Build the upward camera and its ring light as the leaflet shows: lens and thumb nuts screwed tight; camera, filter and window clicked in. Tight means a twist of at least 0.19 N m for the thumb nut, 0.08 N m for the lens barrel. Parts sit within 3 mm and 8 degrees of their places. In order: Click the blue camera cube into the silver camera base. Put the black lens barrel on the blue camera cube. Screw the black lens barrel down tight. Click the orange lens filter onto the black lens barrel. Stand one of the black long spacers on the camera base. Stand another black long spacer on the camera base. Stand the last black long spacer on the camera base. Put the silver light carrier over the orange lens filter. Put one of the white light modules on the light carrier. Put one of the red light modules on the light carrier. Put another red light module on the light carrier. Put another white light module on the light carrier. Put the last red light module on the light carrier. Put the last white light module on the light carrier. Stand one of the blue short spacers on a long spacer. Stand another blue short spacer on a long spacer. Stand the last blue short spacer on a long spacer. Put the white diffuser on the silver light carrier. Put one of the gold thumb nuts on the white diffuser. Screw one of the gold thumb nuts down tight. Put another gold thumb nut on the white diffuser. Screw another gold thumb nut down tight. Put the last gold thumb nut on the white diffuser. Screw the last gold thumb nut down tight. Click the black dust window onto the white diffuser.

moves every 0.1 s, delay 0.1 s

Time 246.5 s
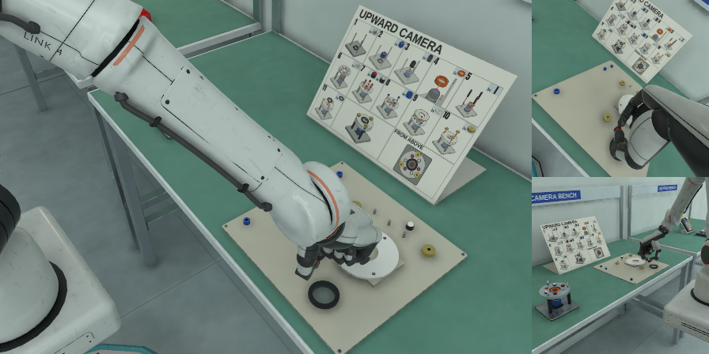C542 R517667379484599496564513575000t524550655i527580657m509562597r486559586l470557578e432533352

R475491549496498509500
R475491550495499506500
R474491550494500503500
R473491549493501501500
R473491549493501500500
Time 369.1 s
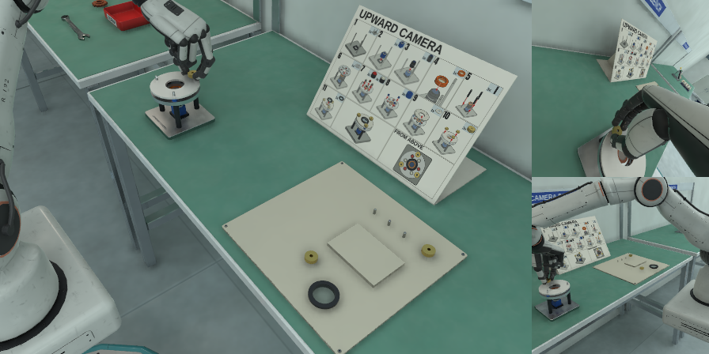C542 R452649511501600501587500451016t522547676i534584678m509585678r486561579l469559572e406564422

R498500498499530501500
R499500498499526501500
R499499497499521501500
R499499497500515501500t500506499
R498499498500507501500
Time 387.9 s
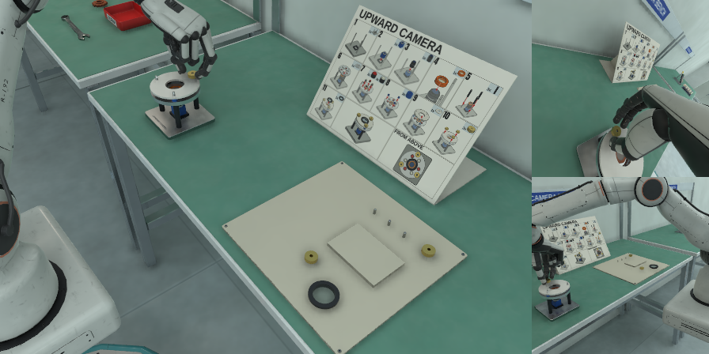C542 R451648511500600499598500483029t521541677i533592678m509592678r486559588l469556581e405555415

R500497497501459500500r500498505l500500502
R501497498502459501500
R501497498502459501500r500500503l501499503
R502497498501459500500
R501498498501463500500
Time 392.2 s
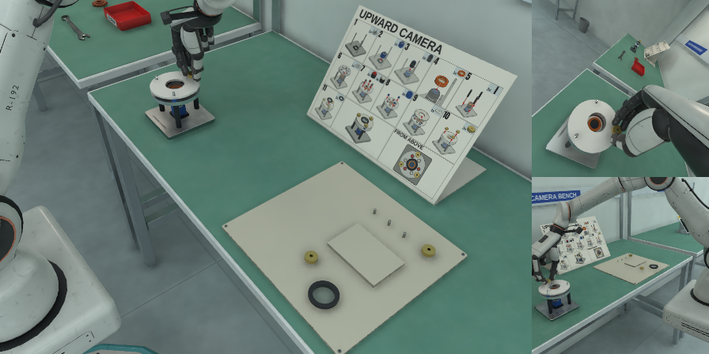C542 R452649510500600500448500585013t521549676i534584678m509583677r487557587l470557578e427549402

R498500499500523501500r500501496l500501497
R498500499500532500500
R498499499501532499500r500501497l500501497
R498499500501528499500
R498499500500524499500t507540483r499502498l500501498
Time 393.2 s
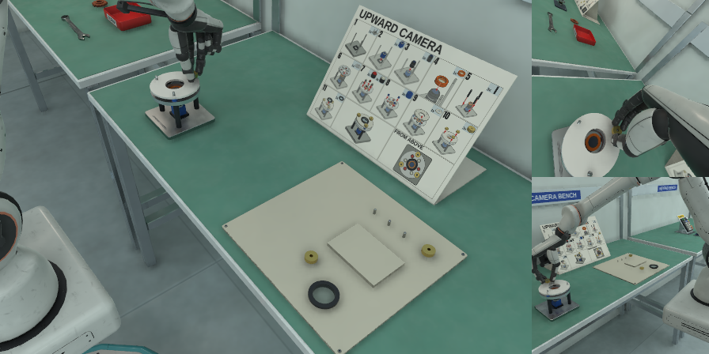C542 R452650510498600500523500597013t520549676i534584678m509584677r486560580l469559572e415539392

hold
hold
hold
R499499499500506500500
R499499500500512500500
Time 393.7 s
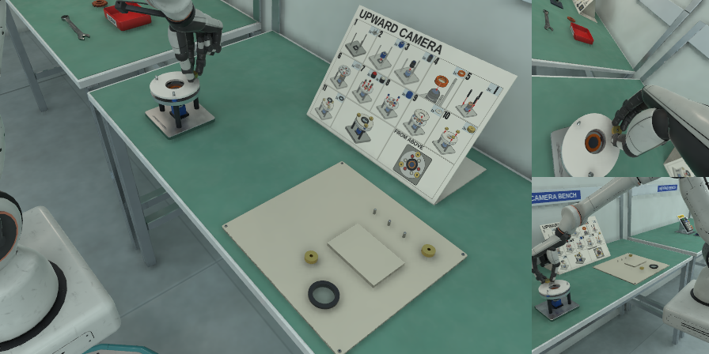C542 R452650510499600499525501597013t520549676i534584678m509584677r486561580l469559572e414539392

R499499500500514499500
R499499499500515499500
R499499499501516499500
R499499499500515499500t509540482m498482491
R499499499500510499500
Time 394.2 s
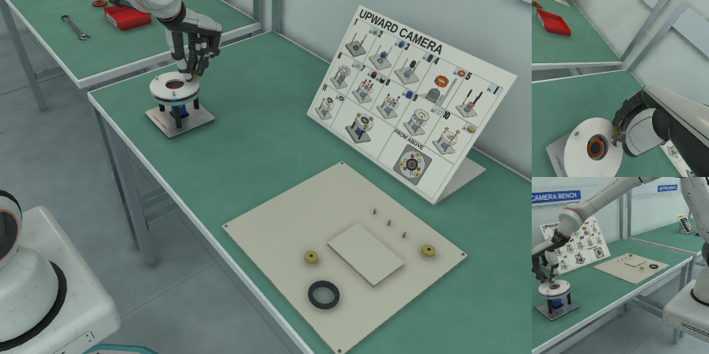C542 R452650510499600500550501586013t520549676i534584678m509584677r486561580l469559572e411538393

hold
R499499500
Rt508539483i496479492m501485492
R499499500500501500500
R499499500500508500500
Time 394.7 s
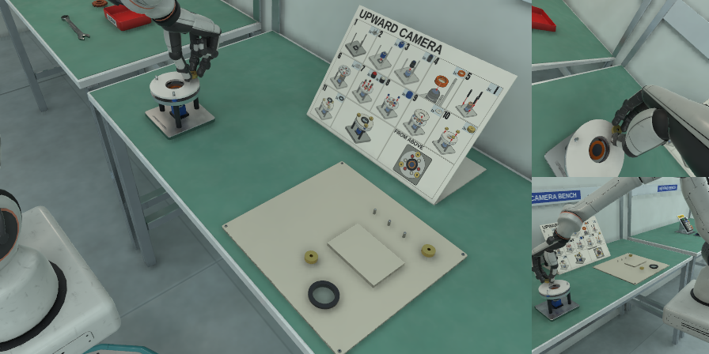C542 R452650510499600500556501583012t521550676i535584678m508582676r486561580l469559572e411538393

R498499501500515500500
R498499501500512500500
hold
hold
R499499501500508499500
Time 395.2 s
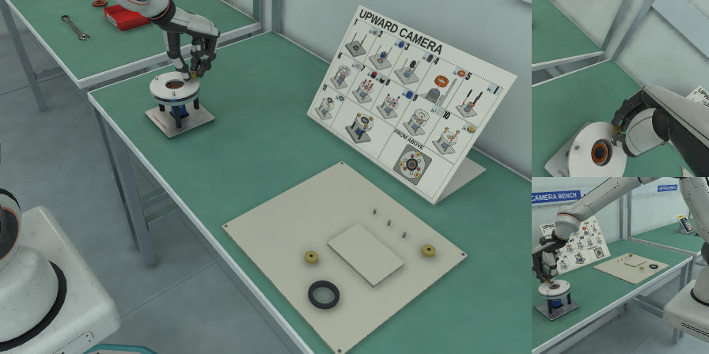C542 R452650510499600499568501573012t520550676i536584678m509583677r486561580l469559572e409539394

R499498501500517499500
R499499501500522500500
R499499501500523500500t509539483i494478491
R499499501500515499500
hold
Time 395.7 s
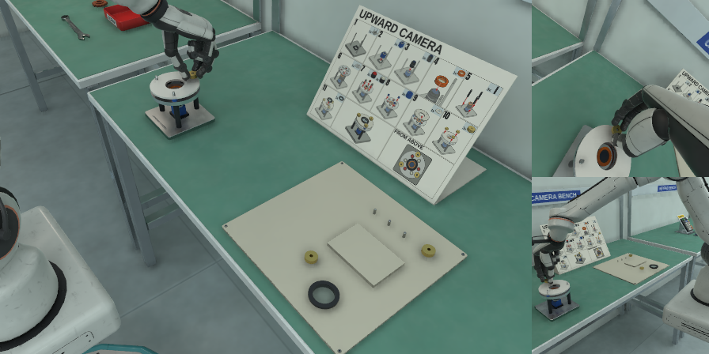C542 R452650510499600500588501548013t519550676i535584678m509583677r486561580l469559572e407541399

hold
R499499501500510500500t511539483m499483492
R499499501500520500500
R499499501500523500500
R499499501500521500500
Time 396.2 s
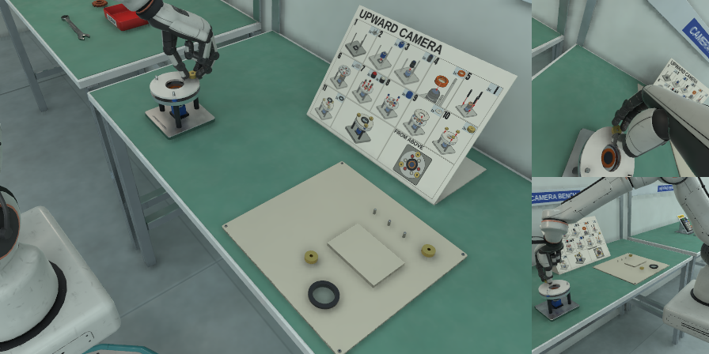C542 R452650510499600500596501529013t519550676i535584678m509583677r486561580l469559572e406545404

R499499501500513500500
Rt512539483
hold
hold
R500499501500509500500
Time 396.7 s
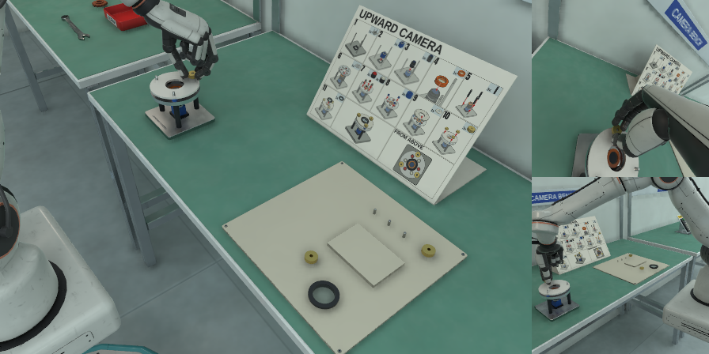C542 R452650510499600500599501513013t519550676i535584678m509584677r486561580l469559572e406547407

R500499501500516500500
R499499501500512500500
hold
R500499500500501500500t513539483
hold
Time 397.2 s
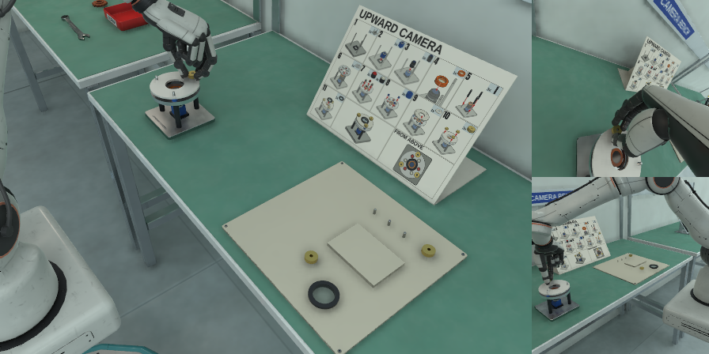C542 R452650510499600500600501498013t520550676i535584678m509584677r486561580l469559572e405550410

Rt510530489i496483494m499487494
Rt503511497i498494498m500495498
R500498500500498500500t499500500i500501500m500501500
R500496500500483500500t500499500i500501500
R499493499501467500500t500499500i500502500m500501500
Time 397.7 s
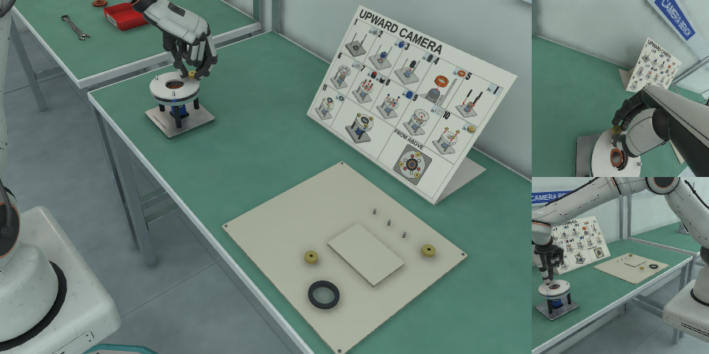C542 R452649511499600499600501509018t519547677i535586678m509586677r486561580l469559572e406548408

R500492498501459500500t501499500i500502500m500501500
R501493498501457500500t501494500i500505500m500505500r500499502l500499502
R502496498501462501500m500506500r500498506
R501497498502468501500t501496500i499503500m500504500r500498505l501498507
R501498498502474501500r500498509l501499505
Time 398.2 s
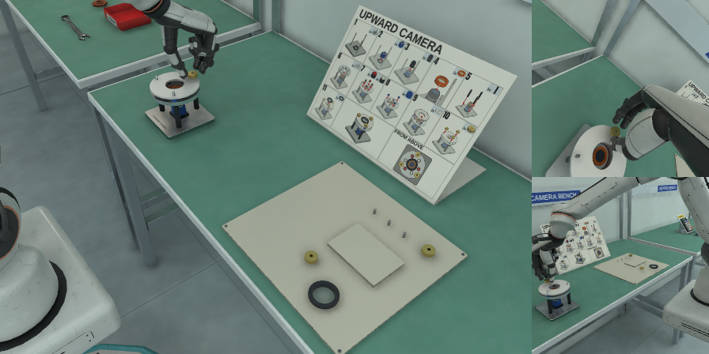C542 R452648510500600498568501573029t521541677i534591678m509592677r486559585l469557576e409539394

R501499498502478501500l501497505
R500499498501482501500r500499506l501498504
R500499498501485501500l501499504
R500498499501486501500
R500499498501486501500r500500501l500501502
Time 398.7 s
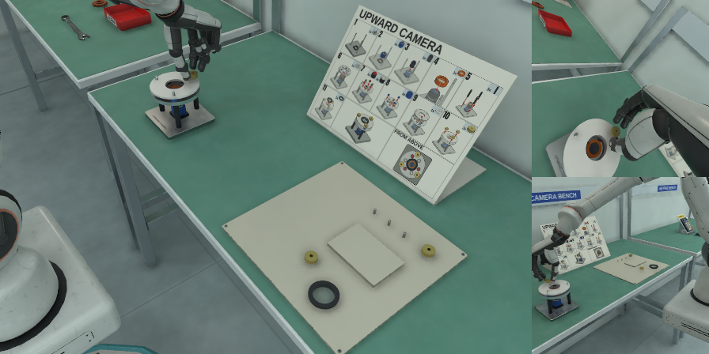C542 R452648510500600499539501592029t521541677i534592678m509592677r486557593l470555583e412538392

R500499498501486501500
R501499498501487501500
R500499499500486501500
R500499499500484501500
R500499499500482501500
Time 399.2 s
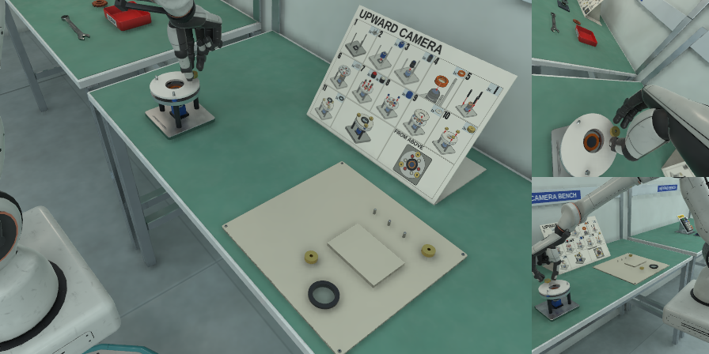C542 R452648510500600499512501599029t521541677i534592678m509592677r486557594l470556584e416539392

R500498499501480501500
R500500499501477502500
R500501499500474502500
R500503499500470501500
R500504499500468502500
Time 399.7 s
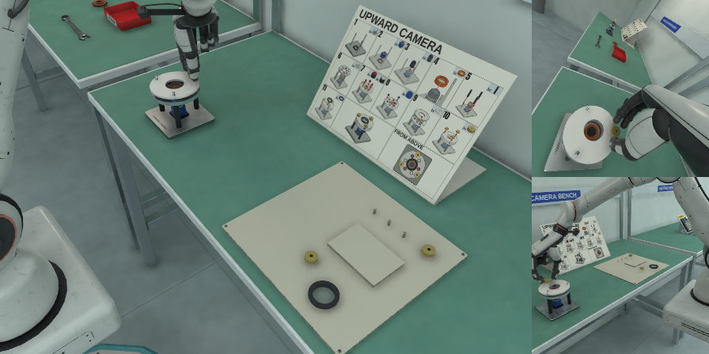C542 R452648510501600499466501594029t521541677i534592678m509592677r486557594l470556584e423544398

R500503498500478502500
R500500498500492502500
hold
hold
R500500499
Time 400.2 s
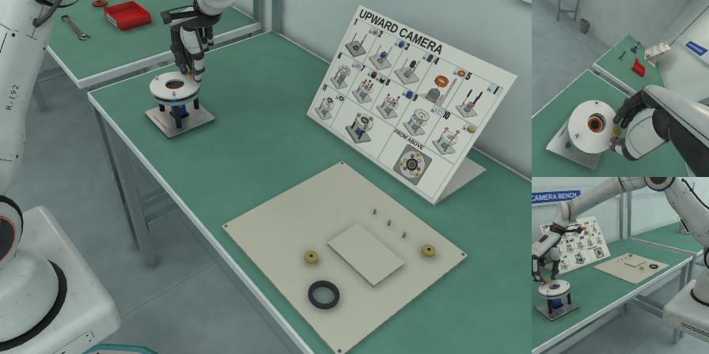C542 R452649510499600500448500585029t521541677i534592678m509592677r486557594l470556584e427549402

R500501499501500499500
hold
R499501499500500500500
hold
Rt500501500
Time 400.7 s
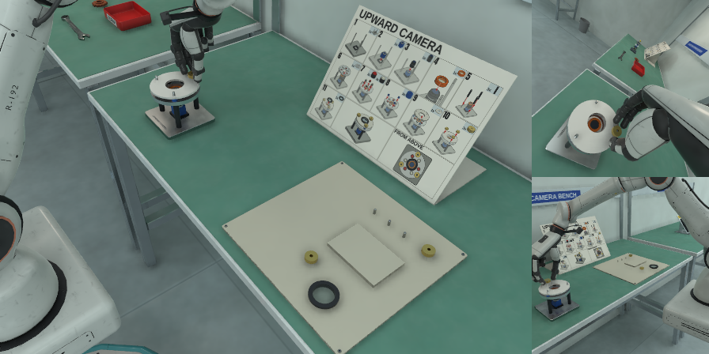C542 R452649510500600500448500585030t521541677i534591678m509592677r486557594l470556584e427549402

Rt500503500i500497500m500498500
Rt500506500i500495500m500496500
Ri500495500
Rt500506500i500495500m500496501
Rt500506500i500495500m500496501
Rt500507500i500499500m500495500
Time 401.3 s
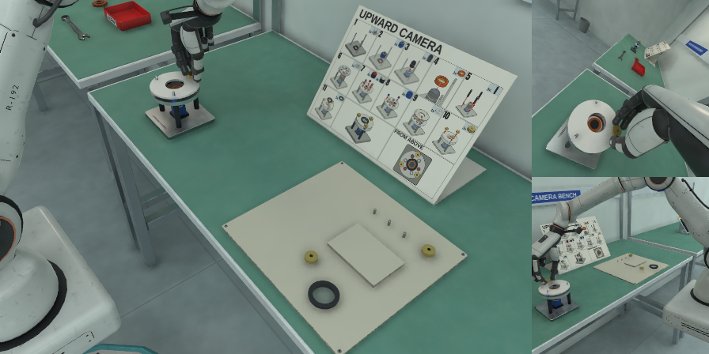C542 R452649510500600500448500585020t521545677i534586679m509587678r486557594l470556584e427549402

Rt500502499m500494499
Rt501510497i499494498m500496498
Rt502526492i498486496m500490495r500501496l500500497
Rt504540485i497480493m499484492r500500496l501500496
Rt505543482i496479492m499482491r500500496l501501496
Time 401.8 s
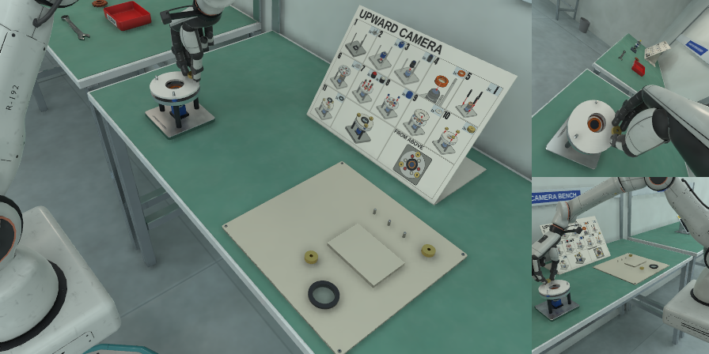C542 R452649510500600499448501585014t522548677i535583678m509583678r486557591l470556582e427549402

Ri495479492m499481491r500500496l501501496
R499501499501502500500r499500496
R499501499501512500500r499501496l500501497
R499500499500523500500r500501496l500501497
R499500499500526500500
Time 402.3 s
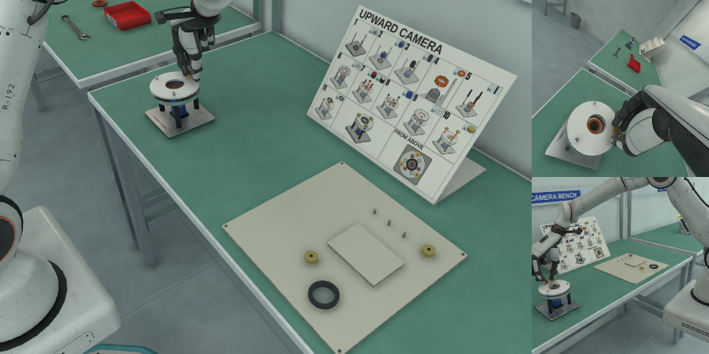C542 R452649510499600499464501593013t518548677i534582678m508584678r486558584l470558576e424545399

R500500499501523499500m499480490r500501496l500501497
R500500499501514499500t511542482
hold
Rt514541482r499502498l500501499
hold
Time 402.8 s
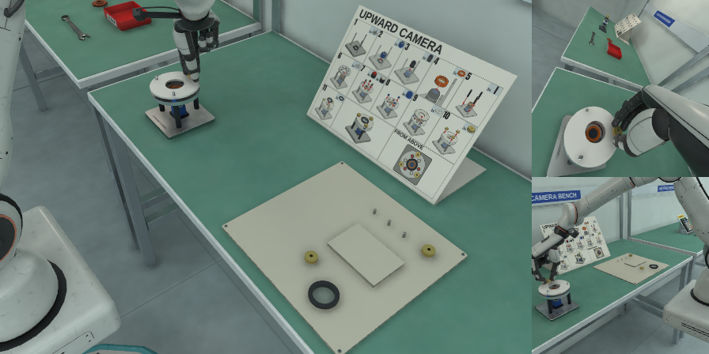C542 R451650510499600500485500599012t515549676i534581678m508584678r486560580l469559573e420542395

R501500500501502500500
R501500500500508500500t515542482r500501499
R501500500500514499500
R501500499500516499500t516542482
R501500499500515500500
R501500499500510499500
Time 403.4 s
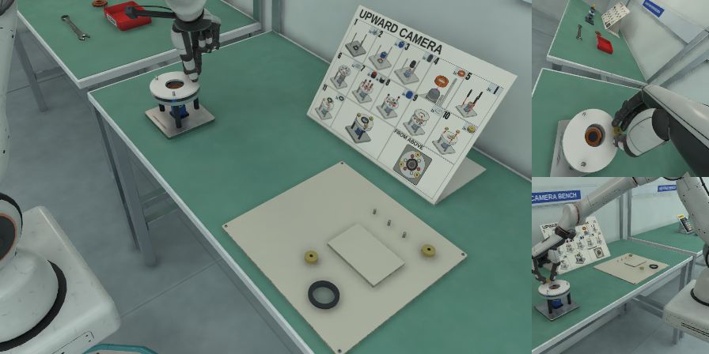C542 R452650510499600500504500600012t515549676i534581678m508584678r486561579l469560572e417540393

hold
Rt518542482i495480492m499479489
hold
R501500499501501500500
R501500500501505500500
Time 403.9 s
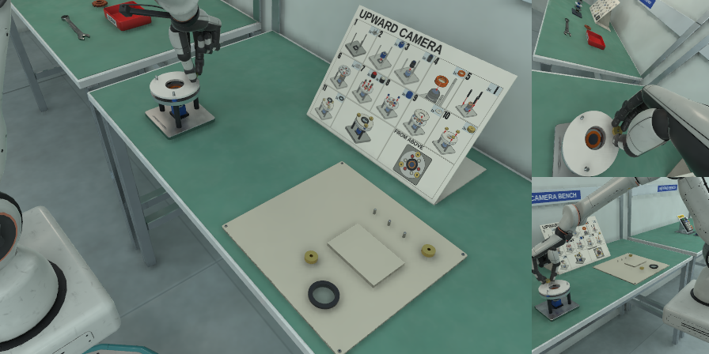C542 R451650510500600500509500600012t516549676i534581678m507583678r486561579l469560572e416539393

R501499500500509500500
R501499500500511500500t519542481i495479491m501480490
R501500499500510499500
R500500499500507499500
hold
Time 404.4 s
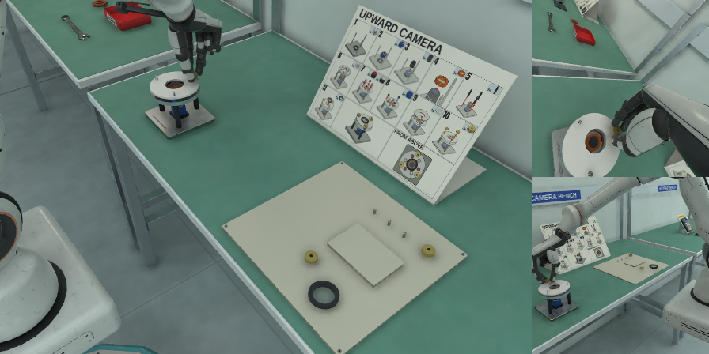C542 R452650510499600500524500597012t519549677i534582678m508583677r486561579l469560572e415539392

hold
Rt509541482
R501500496t495513495i498487495m499486494
Rt496494503i500496499m500502501
Rt497484505i501501500m500508503
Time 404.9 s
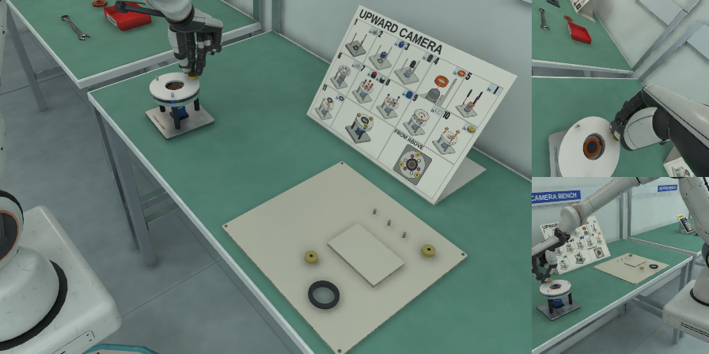C542 R452650511500600500525500597000t538569670i533580678m508576675r486561579l469560572e415539393

Rt497485505i501502500m500508503
Rt497486504i501502500m500506502
Rt498491502i500503500m500504500
Rt496490502i500507500m500506500r500499502l500499502
Rt489487502i500508500m500506500r500496504l500500504
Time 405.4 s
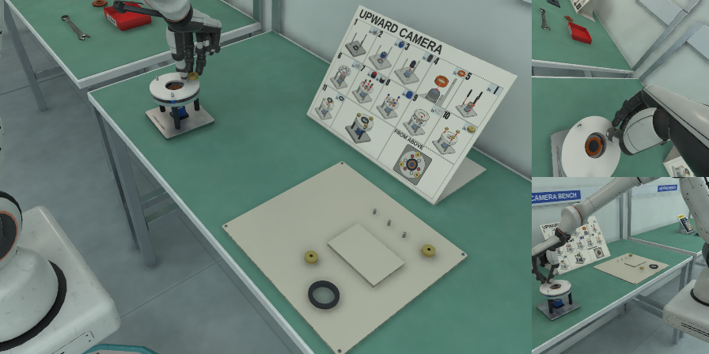C542 R452650510500600500525500597011t536552675i534583678m508586678r486561579l469560572e414539392

Rt486487501i500508500r500498508l501498505
Rt485491500i500503500m501502500r500499506l502497508
Rt488494500r500500504
Rt492497500r500500503l501498504
Rt496500500r500500503l500500503
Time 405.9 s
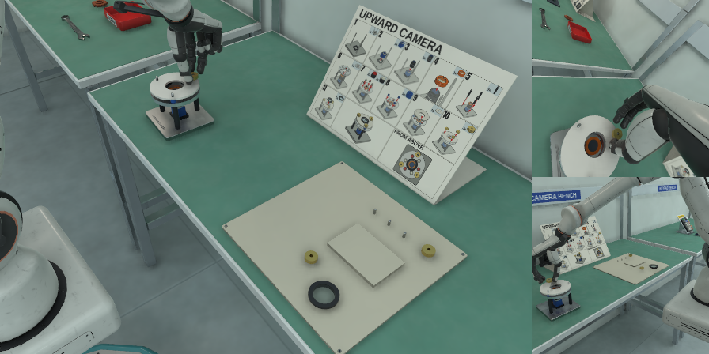C542 R452650510500600500525500597034t517536676i534592678m509592678r486557588l470556582e414539392

Rt499501501r500500503l500500502
Rt501502501r500500503
R500498499t503503501r500500503
R500492499t504504500
R500486498t505503500
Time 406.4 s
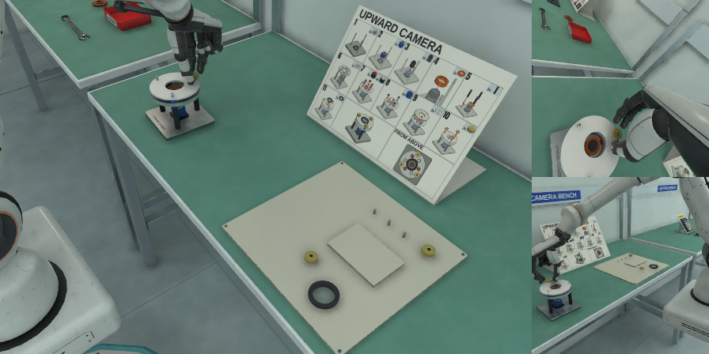C542 R452649510500600499525501597032t517538677i534591678m509592678r486557593l470556584e414538392

R501488495
R502497493
R501504494
R500506497
R500508499
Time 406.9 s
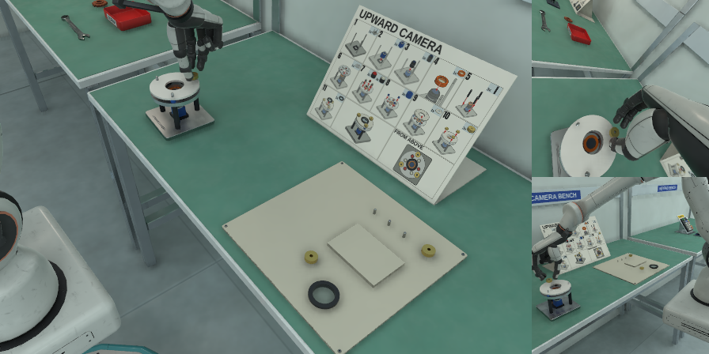C542 R452647508500600500525500597030t520540677i534591678m509592678r486557594l470556584e414537390

R500508499
hold
R499501498t501501499
hold
hold
R500501499501500500500t501503500i500498500m500497500
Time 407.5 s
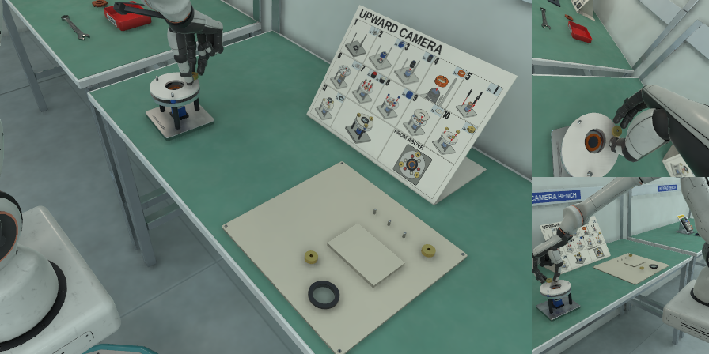C542 R452650508500600500525500597029t520541676i534591678m509592678r486557594l470556584e414538391

Rt501504500i500496500m500495500
Ri500496500m500495500
Rt501505500i500496500m500495500
Ri500496500m500495500
Rt500505500i500496500m500499500
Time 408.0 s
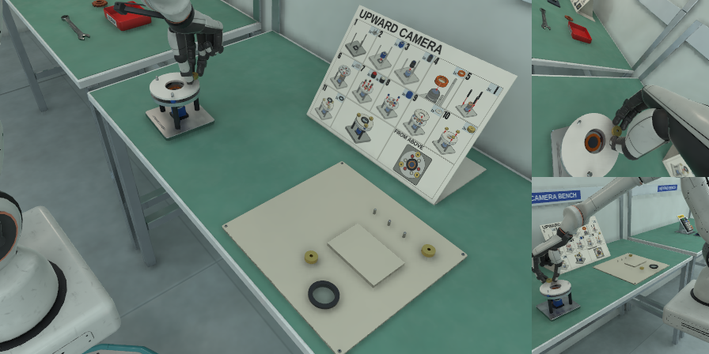C542 R452650509500600500525500597019t521544677i534585678m509585678r486557594l470556584e414538391

Rt500502500i500496500m500501500
Rt501508498i499498499m500495498r500500499
Rt502522493i498491497m499487495r500500496l501500497
Rt504536486i497484494m499481492l501501496
Rt504539484i497482493m498481491r500500496
Rt504539484i497481493m498480491r500500496l501501496
Rr500500496
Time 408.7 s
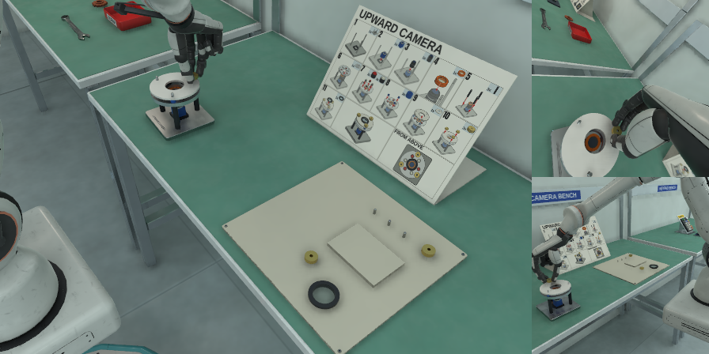C542 R452650509500600500525500597013t521548676i534583678m508583678r486557589l470557580e414538391

R500500499500505500500m500482491r500501496l500501497
R500500499500510500500r500501496l500501497
R500500499500512499500
R500500499500512499500r499501496l500501497
R500500499500512500500
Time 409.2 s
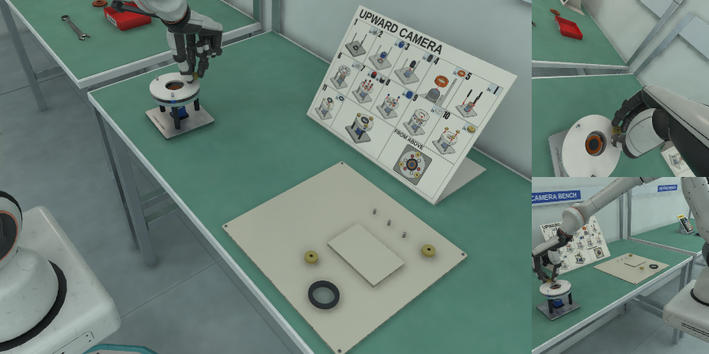C542 R452650508500600500539500592012t520548676i535582677m507581677r486558583l470558575e412538391

R500500499500513500500
R500500499500515499500t508538484i495483493r500502499l500501499
R499500499500515499500
R500500499500509499500
R500500499500503500500t511537485r499501499
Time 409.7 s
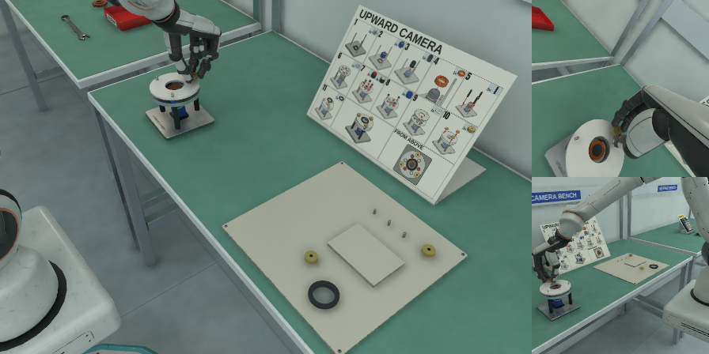C542 R452650509500600500560500580011t516549675i535581677m507583678r486560580l469560573e410538392

R501500499500501500500
hold
Rt512537485i495482493
R501500499500502500500
R501500499500507500500
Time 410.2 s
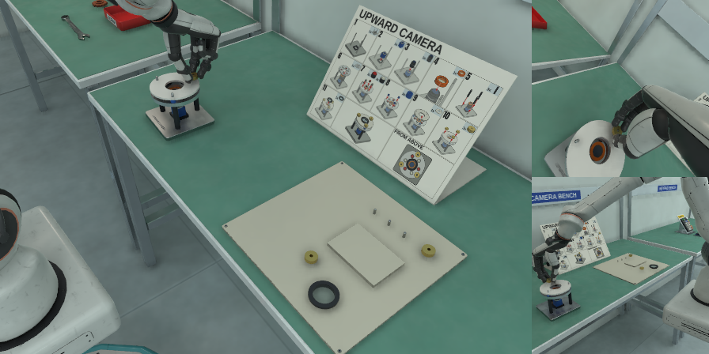C542 R452650509500600500561500579012t517549675i534582677m507582678r485561580l469560572e410538392

R501499499500512500500t513538485i496481492
R500500499500516500500
R499500499500517500500
R500500499500511499500
Rt515537484
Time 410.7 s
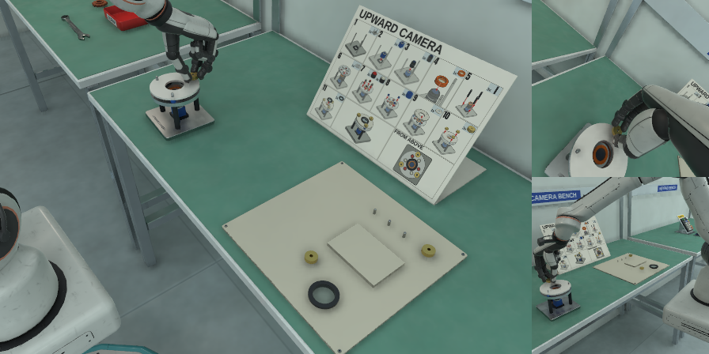C542 R452650508500600500577500564011t516549675i535582678m507582678r485561580l469560572e408539395

hold
hold
R500499499500510500500t516538484i495480491
R500499500500517500500
R500499500500512500500
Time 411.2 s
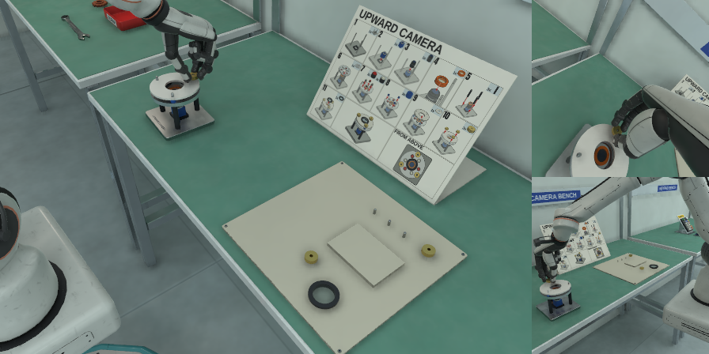C542 R452650508500600500583500555011t515550675i535581677m507582678r485561580l469560572e407540397

Rt518537484
R500499499
Rt520538484i494480491m500480490
R500499499500503500500
R500499499500510500500
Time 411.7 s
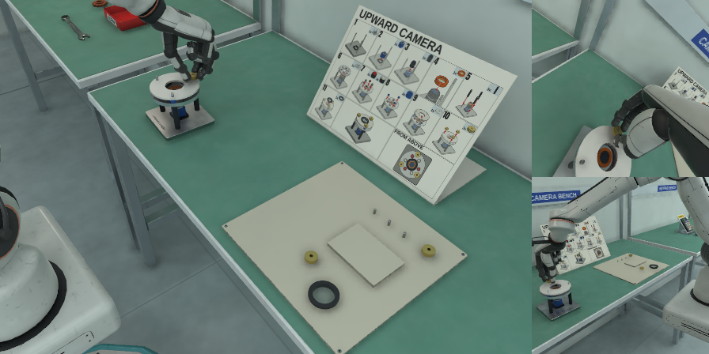C542 R452650509500600500587500549012t518549676i534581677m507583678r485561580l469560572e407540398

R500500499501516500500
R500500499501513500500
hold
Rt491525488i497487494m501480490
Rt490521490i498485494m500481491
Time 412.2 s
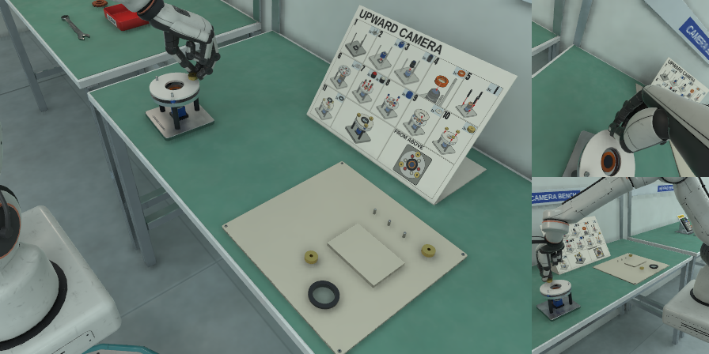C542 R453649510500600501594500535000t537565670i532579676m508581677r485561580l469560572e406542400

R497501496499500500500t493520491m499482491
Rt493509496i499492497m499489494r500499502l501499502
R497500496t489488503i500505500m501504498r500499505l502497507
R497496496t487474506i501514502m501514501r501497512l501498507
R497490495t486470507i501514502m501514502l500499504
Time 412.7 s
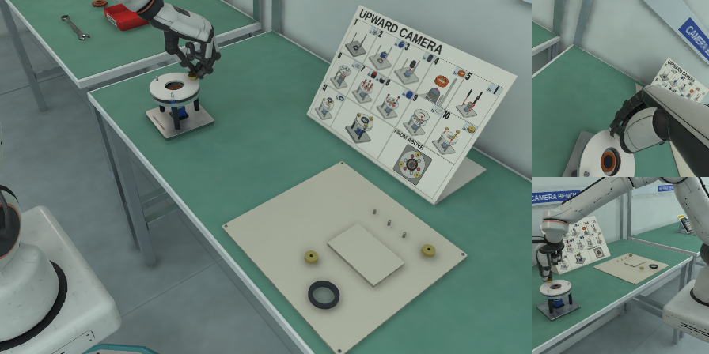C542 R452649509500600501594500535008t532556673i533586677m508586676r486558587l470557579e406542400

R501483494t486475504m501511501r500499507l500499502
R504477493499499500500t495492501m501503500l500500502
R509484486494496503500t499501500l500500502
R514495478489493506500t502504500m500499500l500500502
R521504469485492509500l500500502
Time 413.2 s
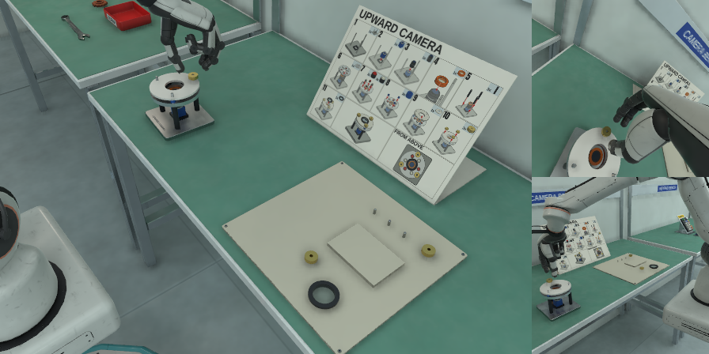C542 R456642502496600492591507540037t521536677i534595678m509596678r486557593l469557582e408540396

R524507463483490510500l501499502
R526508459482489510500
R526510457482489510500l501499501
R526509457486488511500
R527509455489486513500
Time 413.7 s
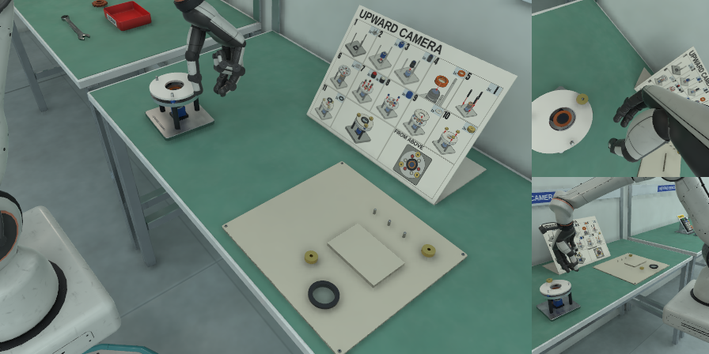C542 R468646479483590459577538551036t521537677i534595678m509595678r486557594l470556584e418541396

R527509454493485514500
R527509454496485515500
R526508454497485515500
R526509455498485515500
R526509454501484514500
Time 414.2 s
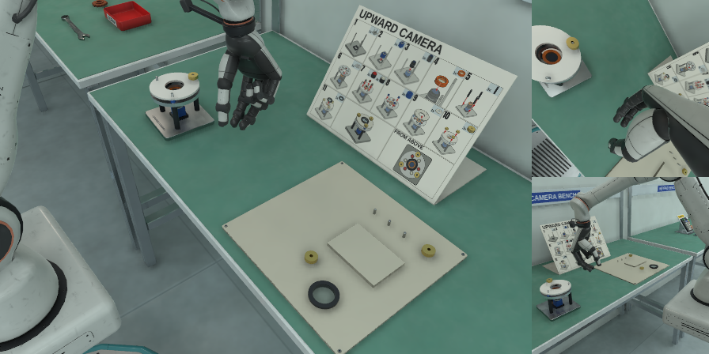C542 R482651454473579446546560565036t521537677i534595678m509595678r486557594l470556584e429542390

R526508452505484512500
R525507451509484510500
R524506452512485508500
R524507452513485508500
R525507451513485507500
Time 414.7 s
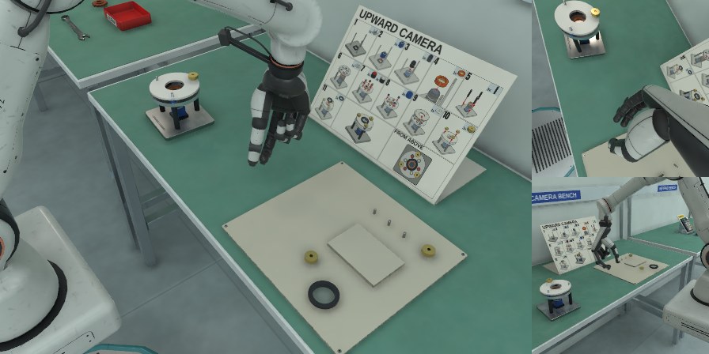C542 R496656429474584452512552585036t521537677i534595678m509595678r486557594l470556584e438541378

R524507451514485505500
R523507451515486501500
R523507449517486497500
R522507449519487493500
R521507450519488491500
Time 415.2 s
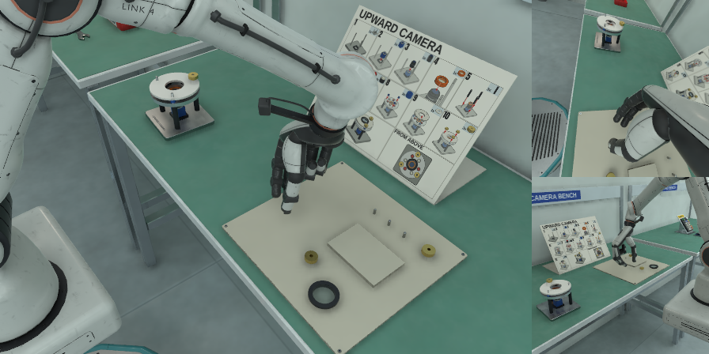C542 R509661403486596475487523596036t521537677i534595678m509595678r486557594l470556584e443540363

R520507452518489492500
R517509459516490493500
R513511469512492494500
R507514482506495497500
R503516492
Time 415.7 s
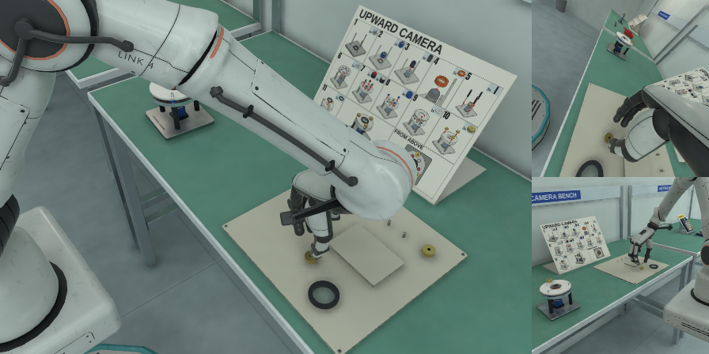C542 R518667385500600502473498596036t521537677i534595678m509595678r486557594l470556584e450543351

R500511498
R499503500
hold
hold
hold
